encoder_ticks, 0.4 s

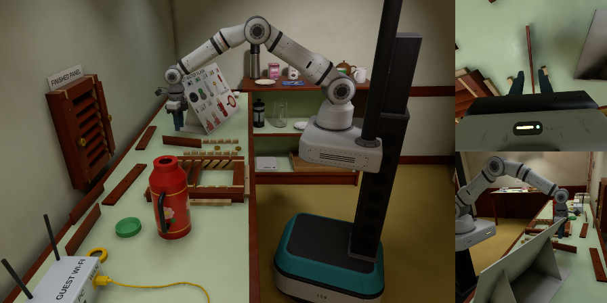R joints -20 50 72 0 58 -165, 686 226 898, 0 0 -100, 8 -100 0, 29. Torso joints 484. Base. Camera -11 1323 1401, 35 -82 -44, -92 -38 -3
1823,2616,2864,2050,2710,168,29,484,0,0,2048

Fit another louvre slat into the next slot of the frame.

1822,2654,2886,2050,2649,169,18,485,0,0,2048
